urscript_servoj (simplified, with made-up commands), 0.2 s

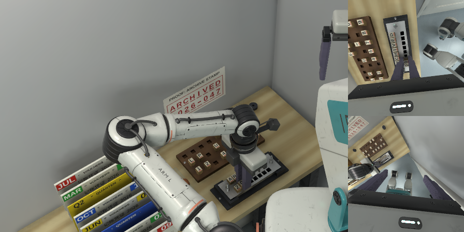R joints 145 0 -119 52 149 -107 46, 440 -32 1188, 0 0 -100, 0 -100 0, 128. L joints 114 50 -120 121 98 -72 15, 383 211 824, 0 0 -100, -78 -63 0, 16. Torso joints 269. Camera -490 201 2149, 63 13 -76, 10 -99 -9
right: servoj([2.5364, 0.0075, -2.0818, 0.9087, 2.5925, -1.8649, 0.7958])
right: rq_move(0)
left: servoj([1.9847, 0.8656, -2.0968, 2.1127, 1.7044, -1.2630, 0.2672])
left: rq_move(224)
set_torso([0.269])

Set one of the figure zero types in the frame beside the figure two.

left: servoj([1.9730, 0.8641, -2.1010, 2.1119, 1.6917, -1.2542, 0.2707])
left: rq_move(194)
